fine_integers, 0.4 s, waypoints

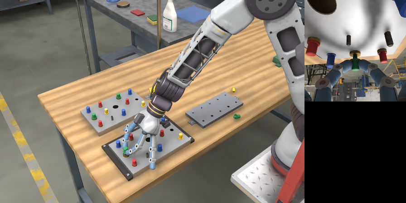R 640 444 44, 8 59 -81, -99 14 1, 126, tips 18 -98 131, 18 104 128, -18 12 148, -18 -13 148. Camera 73 761 757, 64 -46 -62, -59 -80 -2
64036,44430,4447,-17125,19699,5697,12610,1842,-9818,13079,1842,10436,12751,-1842,1239,14810,-1842,-1296,14800

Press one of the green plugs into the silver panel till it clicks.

64033,44459,4139,-17044,19678,5719,12610,1842,-9912,13057,1842,10598,12579,-1842,304,14472,-1842,-532,14551
